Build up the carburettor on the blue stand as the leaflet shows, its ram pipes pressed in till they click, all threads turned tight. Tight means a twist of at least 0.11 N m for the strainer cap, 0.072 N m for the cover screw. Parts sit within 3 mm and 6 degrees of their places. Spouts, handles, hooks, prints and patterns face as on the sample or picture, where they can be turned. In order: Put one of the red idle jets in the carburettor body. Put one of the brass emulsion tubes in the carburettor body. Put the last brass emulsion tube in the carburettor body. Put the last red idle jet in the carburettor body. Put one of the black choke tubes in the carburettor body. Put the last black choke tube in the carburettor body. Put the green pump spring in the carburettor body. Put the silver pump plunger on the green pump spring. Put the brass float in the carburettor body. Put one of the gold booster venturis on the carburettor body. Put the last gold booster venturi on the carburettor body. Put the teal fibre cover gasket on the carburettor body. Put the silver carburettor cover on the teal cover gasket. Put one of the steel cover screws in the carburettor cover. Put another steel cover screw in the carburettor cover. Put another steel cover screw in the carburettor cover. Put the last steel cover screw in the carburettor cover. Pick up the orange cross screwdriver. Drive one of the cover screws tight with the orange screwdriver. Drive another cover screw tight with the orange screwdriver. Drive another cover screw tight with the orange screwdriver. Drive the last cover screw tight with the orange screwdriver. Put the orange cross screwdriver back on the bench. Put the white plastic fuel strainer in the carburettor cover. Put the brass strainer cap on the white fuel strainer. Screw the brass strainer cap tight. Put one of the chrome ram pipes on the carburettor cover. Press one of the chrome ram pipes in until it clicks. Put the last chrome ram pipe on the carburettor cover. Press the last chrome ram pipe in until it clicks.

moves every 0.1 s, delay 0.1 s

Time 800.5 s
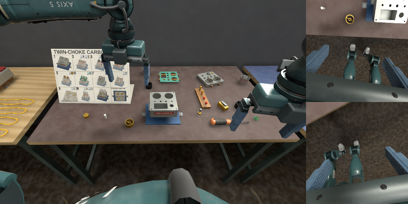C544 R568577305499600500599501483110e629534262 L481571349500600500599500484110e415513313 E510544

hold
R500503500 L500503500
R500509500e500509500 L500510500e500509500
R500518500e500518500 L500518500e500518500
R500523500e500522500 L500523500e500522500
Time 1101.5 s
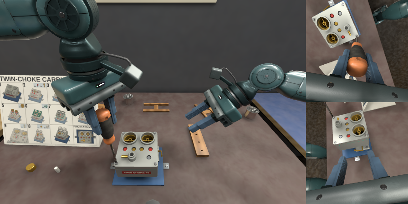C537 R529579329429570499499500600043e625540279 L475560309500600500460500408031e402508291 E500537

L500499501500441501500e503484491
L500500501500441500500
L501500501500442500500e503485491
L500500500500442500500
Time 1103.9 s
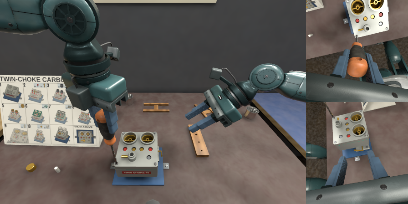C537 R529579329429570500499500600043e625540279 L475561309500600500577500436031e404500287 E500537

L499504499500560500500e495517510
L499504500499560500500e495516509
L499504500499560500500e496516509
L499504500500560500500e496517508
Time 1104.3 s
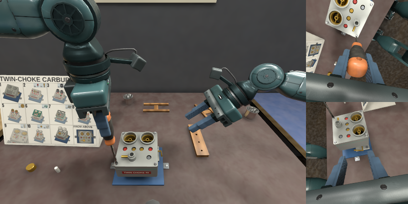C537 R529579329429570500499500600043e625540279 L475561309499600500498500400031e402506291 E500537

L499504500500559500500e496516507
L498504500500560500500e497516507
L498504500500560500500e497515507
L498504501500560500500e498514506
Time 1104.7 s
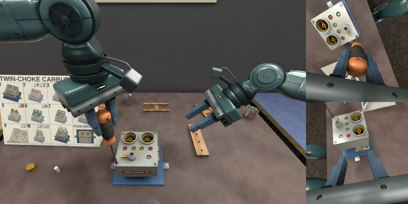C537 R529579329429570500499500600043e625539279 L474561309499600500421500438031e401512294 E500537

L499504501499561500500e498515506
L499504501500559500500e499515506
L499504501500559500500e499515506
L499504501500558500500e499515506
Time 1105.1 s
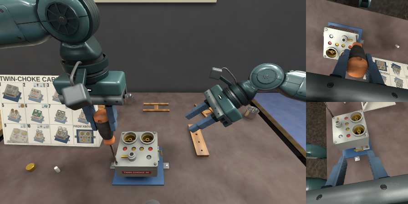C537 R529579329429570500499500600043e625540279 L474561309500600500403499523031e401518296 E500537

L499504501500548500500e499513505
L499503501500535500500e499509503
L499500501500520500500
L500496501500503500500
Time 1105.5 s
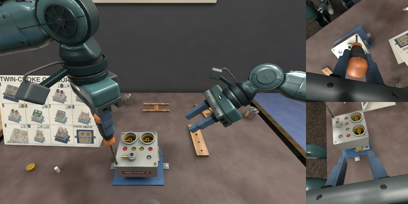C537 R529579329429570499499500600043e625540279 L474562309500600500435500576031e401521297 E500537

L500495500500477500500
L500497499500453500500e499489495
L500500499500443500500
L500500499500441500500e499486493
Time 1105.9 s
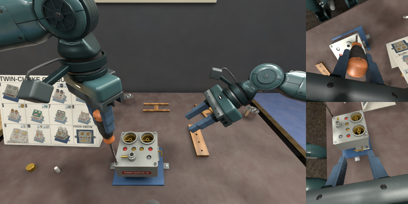C537 R529579329429570499499500600043e625540279 L474560309500600500408500540031e401518296 E500537

L501500499500441500500
L501499500500442500500e501486494
L501500500500441500500
L501500500500442500500e502486493
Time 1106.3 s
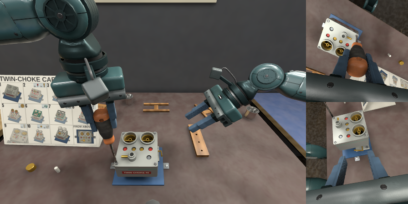C537 R529579329429570499499500600043e625540279 L474561309500600500412500453031e401512293 E500537

L501500500500442500500
L501499500500441500500e503485492
L501500501500442501500
L501500501500441500500
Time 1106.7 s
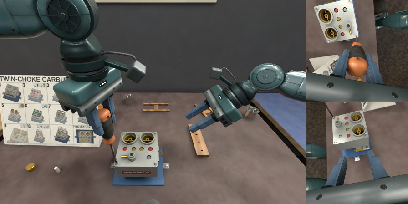C537 R529579329429570499499500600043e625540279 L475560309500600500481500402031e402505290 E500537

L500500501501440500500e503485491
L500499501500441500500
L500499500500442500500e505484490
L500500501500442500500
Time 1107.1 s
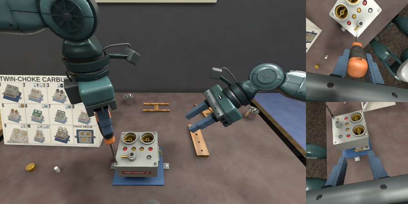C537 R529579329429570499499500600043e625540279 L475560309500600500566500425031e404499286 E500537

L500500501500441500500e506483489
L499500501500441500500
L499499500500441500500e507483487
L499500500500444500500
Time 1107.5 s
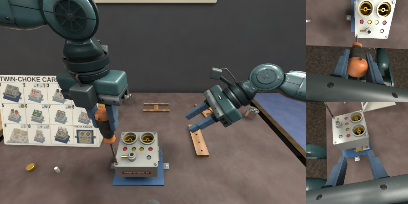C537 R529579329429570499499500600043e625540279 L475561310500600499600500504031e406492281 E500537

L499500500500453500500
L500500500500467500500
L500503500500482501500e501500501
L500507500
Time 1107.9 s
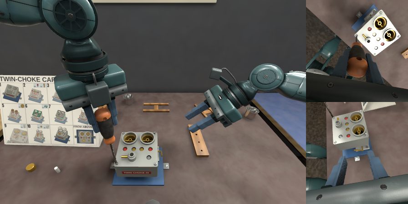C537 R529579329429570499499500600043e625540279 L474561310500600500579500562031e408489279 E500537

L500506500
hold
hold
L500504500500525500500
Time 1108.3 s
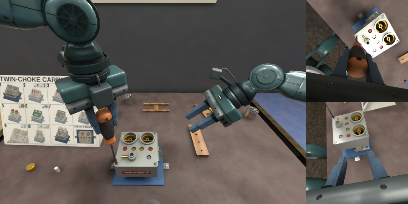C537 R529579329429570500499500600043e625540279 L474562310500600500577500563031e408489279 E500537

L500504500500550500500
L500504500499559499500
L500504500499560500500e493518512
L500504499500560500500e495515510
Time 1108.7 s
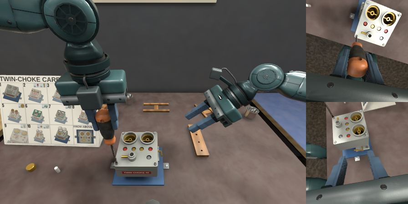C537 R529579329429570500499500600043e625540279 L475561309500600500599500488031e405496285 E500537

L500504499500560500500e494517511
L500504500499561500500e495517511
L499504500499560500500e496517510
L499504499500560500500e495516509
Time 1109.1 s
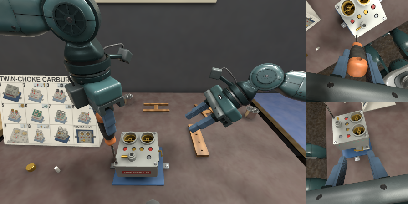C537 R529579329429570500499500600043e625540279 L475561309500600500552500415031e403503289 E500537

L499504499500560500500e496516509
L499504500500561500500e497516508
L499504500499561500500e497516508
L499504500500560500500e497515507
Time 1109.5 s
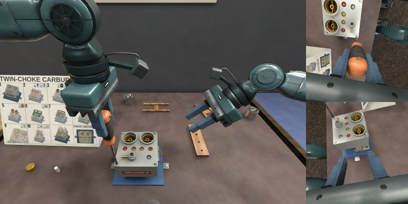C537 R529579329429570499499500600043e625540279 L475562309499600500465500406031e402509292 E500537

L499504500500559500500e497515507
L499504500500561500500e498516507
L498504501499561500500e498515506
L498504501499560500500e499515506
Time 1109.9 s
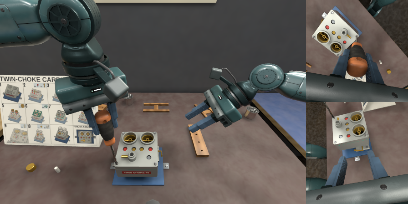C537 R529579329429570500499500600043e625540279 L474562309499600500405499469031e401515295 E500537

L499504501500559499500e498515505
L499504501500559500500e498514505
L499504501500558500500e500513505
L499504501500548500500
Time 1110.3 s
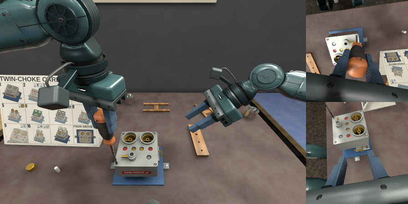C537 R529579329429570500499500600043e625540279 L474562309500600500415500553031e401520297 E500537

L499503501500534500500
L500499501500519500500
L500496500500503500500
L500495500500477500500
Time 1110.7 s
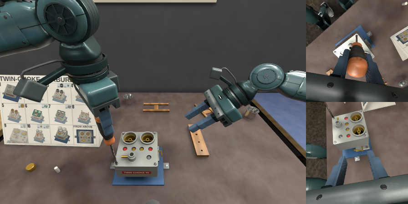C537 R529579329429570499499500600043e625540279 L474561309500600500434500576031e401522298 E500537

L500498499500454500500e498489495
L500500499500443500500
L500500499500442500500e499486493
L501500499500442500500
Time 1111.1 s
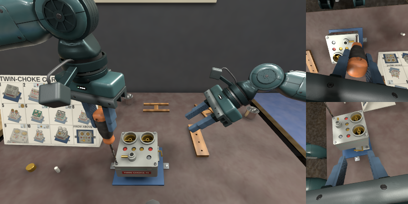C537 R529579329429570499499500600043e625540279 L474561309500600500400500507031e401517295 E500537

L501499500500442500500
L501499500500441501500e501485494
L501500500500441500500
L501500500501441500500e501486493
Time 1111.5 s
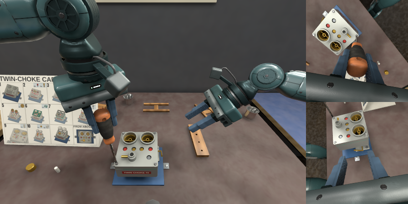C537 R529579329429570499499500600043e625540279 L474561309500600500432500427031e401511293 E500537

L500500500500441500500
L501500500500441500500e503485492
L501500501500441500500
L501499501500441500500e503485492
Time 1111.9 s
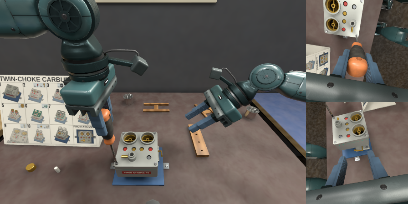C537 R529579329429570499499500600043e625540279 L475561309500600500516500401031e402505290 E500537

L500499501500442500500
L500500501500441500500e504484490
L500500501500442500500
L500499501500440500500e505484489
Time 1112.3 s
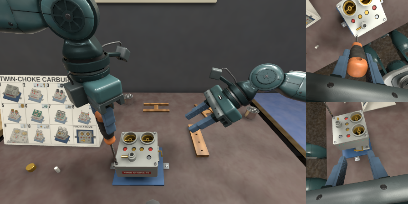C537 R529579329429570499499500600043e625540279 L475561309500600500587500450031e404498286 E500537

L499500501500441500500
L499500500500442500500e506484488
L499500500500444500500
L499499500500454500500
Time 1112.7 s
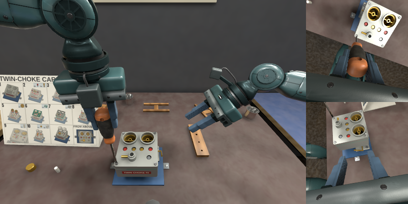C537 R529579329429570499499500600043e625540279 L474561310500600500594500535031e406492281 E500537

L500500500500466500500e506489492
L500504500500482501500
L500507499
L500506500500499500500
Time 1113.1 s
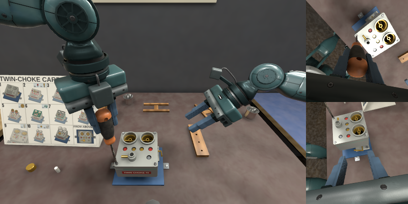C537 R529579329429570499499500600043e625540279 L474562310500600500578500563031e408489279 E500537

L499504500
hold
hold
L500504500500526500500
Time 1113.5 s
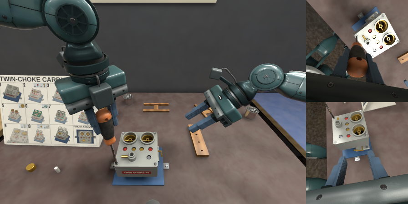C537 R529579329429570499499500600043e625540279 L474562310500600500577500564031e408489279 E500537

L501504500500551500500e493516512
L500504500499558500500e493517513
L500504500499559500500e492518513
L500504499500560500500e493518512
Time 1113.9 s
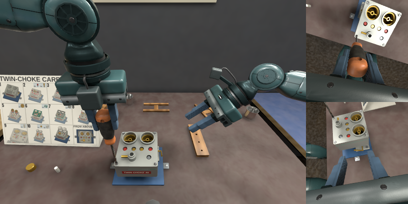C537 R529579329429570500499500600043e625540279 L475562310500600500599500487031e405495284 E500537

L500504499500560500500e494517511
L500504500499560500500e495517511
L500504500499560500500e495517511
L499504499500560499500e495517509
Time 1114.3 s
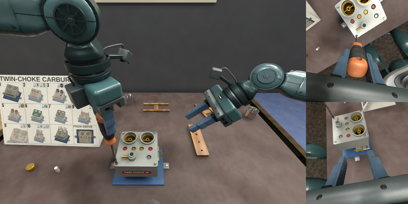C537 R529579329429570500499500600043e625540279 L475562309499600500552500415031e403502288 E500537

L499504499500560499500e495517509
L499504500500560500500e496517509
L499504500499558500500e497516508
L499504500500551500500e497514506
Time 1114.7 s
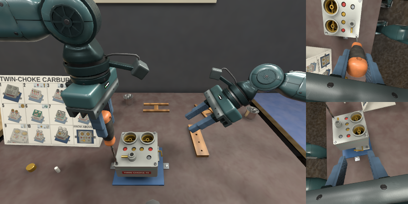C537 R529579329429570499499500600043e625540279 L475562309499600500467500406031e402508292 E500537

L499503500500544500500e497512505
L499503500500541500500
L499503501500540500500
L499503501500540500500e498510504
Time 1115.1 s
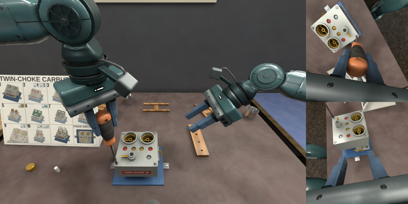C537 R529579329429570500499500600043e625540279 L474562309499600500418500443031e401513294 E500537

L499503501500540499500
L499503501500540499500
L499503501500539500500e500509504
L500500500500487500500
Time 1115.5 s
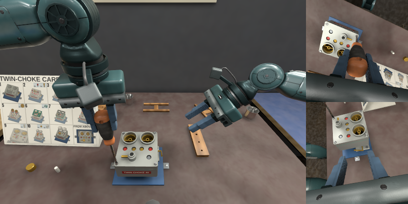C537 R529579329429570500499500600043e625539279 L474562309500600500400500497031e401517296 E500537

hold
L500500500
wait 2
L500494500500499500500
L501488501500496500500
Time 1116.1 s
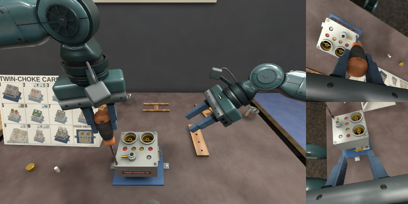C537 R529579329429570499499500600043e625540279 L474562309500600500404500472031e401515295 E500537

L503481503500483500500
L505480504500469500500e508482496
L508485509500458500500e511480496
L512487513500450500500e515480498
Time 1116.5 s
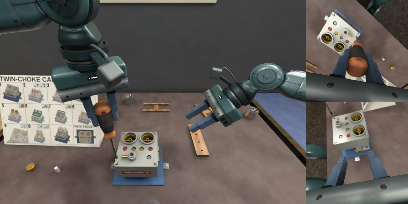C537 R529579329429570500499500600043e625540279 L476555310500600500419500442031e404509294 E500537

L514489514500446500500e517481499
L513491513500445500500e517482498
L512493512500445500500e516483497
L513495513501445500500e517484497
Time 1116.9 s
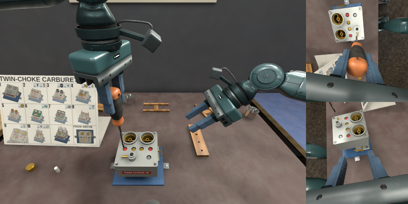C537 R529579329429570499499500600043e625539279 L481550316500600499487499401031e412500293 E500537

L513496513501445500500e517485497
L512497513500445500500e518485497
L512498512500445500500e518485497
L512499512500445500500e519486496
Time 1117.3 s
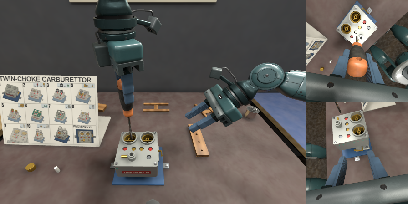C537 R529579329429570499499500600043e625539279 L487548322500600499566500425031e420494292 E500537

L512500512501445500500e520487496
L512501513501446500500e521488496
L513501513500445500500e522489496
L513502513500445500500e523491496
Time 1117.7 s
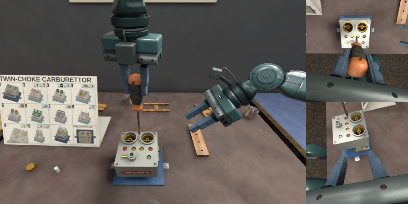C537 R529579329429570499499500600043e625540279 L492549328500600500600500499031e429488290 E500537

L513504513501446500500e519498502
L513505514501446500500e514506509
L513507514500445500500e514509512
L513510514500445500500e516508510
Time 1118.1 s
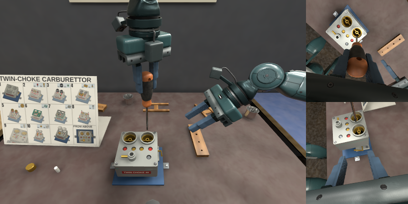C537 R529579329429570500499500600043e625539279 L498550334500600500568500573031e437490293 E500537

L511513511500451500500e514507507
L508515508500459500500e509508507
L504513505501473500500e504506506
L502510502501487500500e502502502
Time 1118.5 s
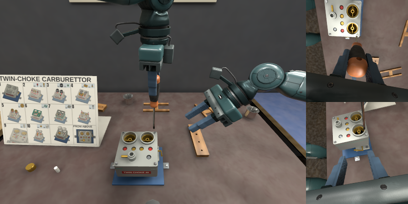C537 R529579329429570499499500600043e625539279 L502556338500600500506500600031e441493296 E500537

hold
hold
hold
hold
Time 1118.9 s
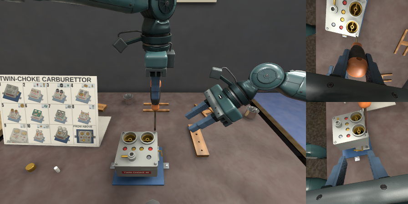C537 R529579329429570499499500600043e625539279 L503558339500600500500500600031e442493296 E500537

L500501499
L500502499
L500503500
L500504500
L500506500500499500500
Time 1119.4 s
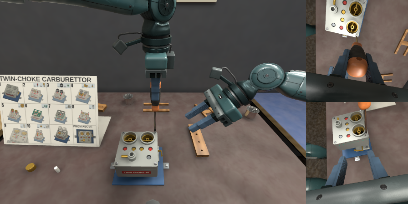C537 R529579329429570499499500600043e625539279 L503559338500600500500500600031e442493296 E500537

L500507500500503500500
L500504500500525500500
L500504500499548500500e493512509
L500504501499558500500e493514510
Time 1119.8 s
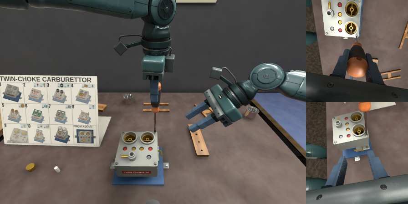C537 R529579329429570500499500600043e625539279 L503560339500600501536499593031e440496298 E500537

L500504500499559500500e493515510
L500504500500559500500e493515510
L500504500500559500500e494515509
L500504500500559500500e495515509
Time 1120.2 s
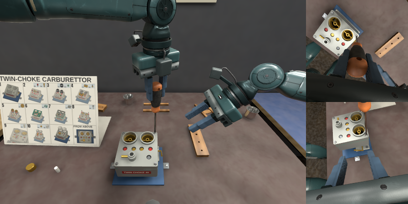C537 R529579329429570500499500600043e625540279 L503560338500600501595500531031e437502302 E500537

L500504500500559500500e496514508
L500503500500560500500e497512507
L500503500500560500500
L500503500500560500500
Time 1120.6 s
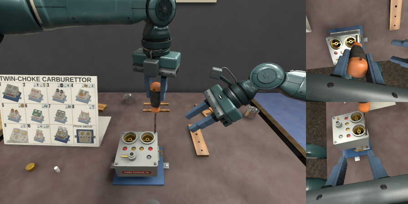C537 R529579329429570500499500600043e625539279 L503561338500600500584500445031e436507305 E500537

L500503500500559500500e497512506
L500503500500559500500
L499503500500560500500e498511505
L499503500500560500500
